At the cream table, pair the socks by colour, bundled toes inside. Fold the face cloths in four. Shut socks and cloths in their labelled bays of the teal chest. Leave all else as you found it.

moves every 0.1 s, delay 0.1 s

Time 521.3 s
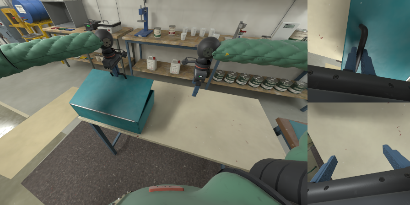C546 R556594369500600501525500597106e670534317 L440594404504599511470512405012e342541316 E488546

L500514504494499502500
L500513503495499502500e512500511
L500512502495499502500e512501511
L499510501496500502500
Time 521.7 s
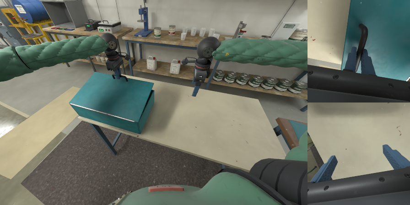C546 R556594369500600501525500597106e670534317 L441600406501600502470502405012e347543320 E488546

L499510501496500501500
L499510501496499501500
L499509501496499501500
L499508500497499501500
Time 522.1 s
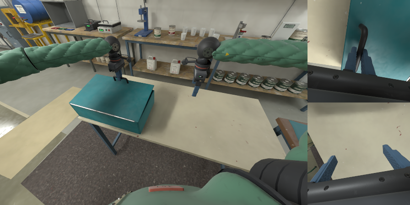C546 R556594369500600501525500597106e670534317 L441604407499600495470495405012e350545323 E488546

L499507500498500501500
L499507500498500501500
L499506500498499501500
L498506500498499501500
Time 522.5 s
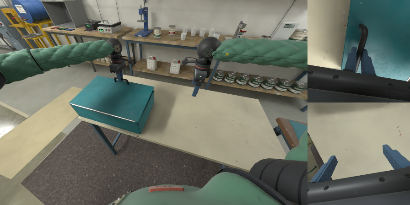C546 R556594369500600501525500597106e670534317 L441608407497600491470490405012e352546325 E488546

L498505499498499501500
L498505499498500501500
L499504499498500501500
L499504499
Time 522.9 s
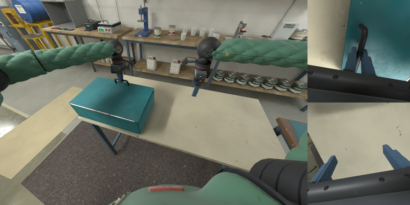C546 R556594369500600501525500597106e670534317 L441610408496599487470487406012e353547326 E488546

L499503499499499501500
L498504499499499501500
L498503499499500501500
L498503499499500501500
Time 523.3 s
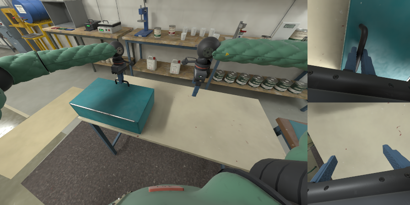C546 R556594369500600501525500597106e670534317 L441612408495599485470484406012e355548327 E488546

L498502499
L498502499
hold
hold
L499500499500500500500
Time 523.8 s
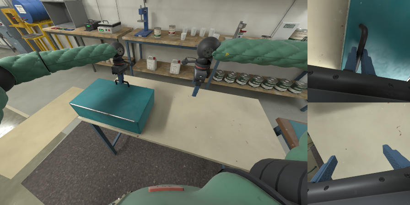C546 R556594369500600501525500597106e670534317 L441612408495599484470483406012e355548328 E488546

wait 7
L499500499500500500534
hold
hold
hold
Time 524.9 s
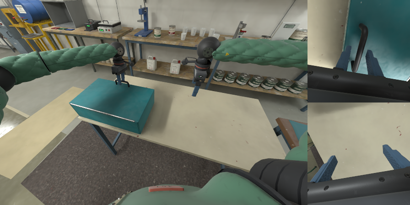C546 R556594369500600501525500597106e670534317 L441612408495598484470483406045e355548328 E488546

hold
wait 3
L499500498
L498500498500499500500
hold
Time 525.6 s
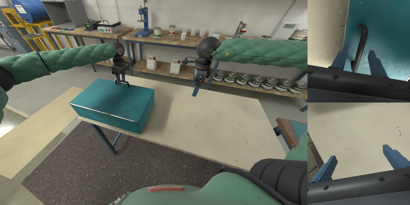C546 R556594369500600501525500597106e670534317 L441612408495598483470483406046e355548328 E488546

hold
hold
L500498500
L500494502500500500503
L500489503
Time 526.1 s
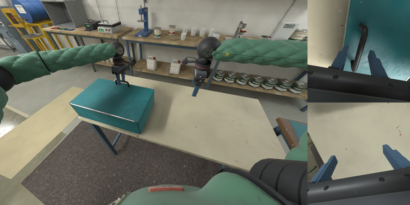C546 R556594369500600501525500597106e670534317 L441612408495598483471483406046e355548328 E488546

L501485503500501500505
L501480502
L500477500501500500504
L496476499503499499500
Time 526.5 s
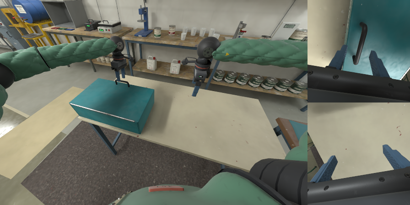C546 R556594369500600501525500597106e670534317 L442604410495598483470483406056e356546329 E488546

L493475497504498499505e492488493
L486473495505497499500e488484489
L480472492506497499504
L474473489506497498500
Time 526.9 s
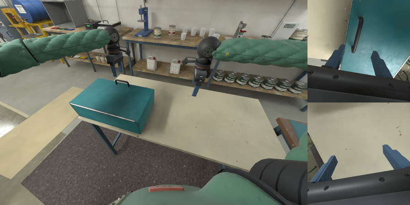C546 R556594369500600501525500597106e670533317 L438593409496599490473489404065e353539325 E488546

L469472488505496498504
L467474486505497498500
L469476486504498499500
L475482489503498499500e483492481
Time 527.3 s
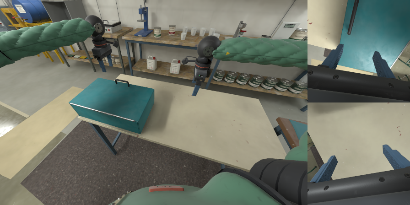C546 R556593369500600501525500597106e670534317 L425581404499600498477498403069e342535315 E488546

L482488492
L490494495501499500500
hold
R499500499
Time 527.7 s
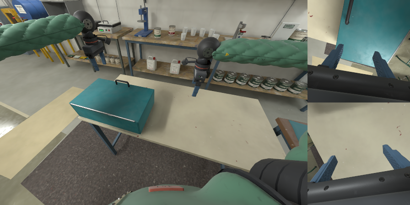C546 R556594369500600501525500597106e671534317 L419577402500600500479500402069e336534308 E488546

hold
hold
hold
hold
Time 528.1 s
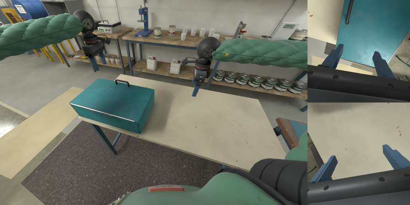C546 R556594369500600501525500597106e670534317 L419577402500600500479500402069e336534308 E488546

hold
hold
hold
hold
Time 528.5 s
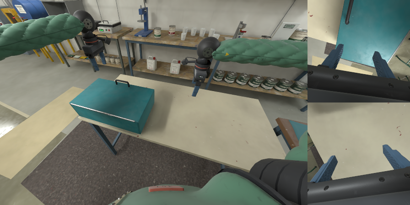C546 R556594369500600501525500597106e670534317 L419577402500600500479500402069e336534308 E488546

done
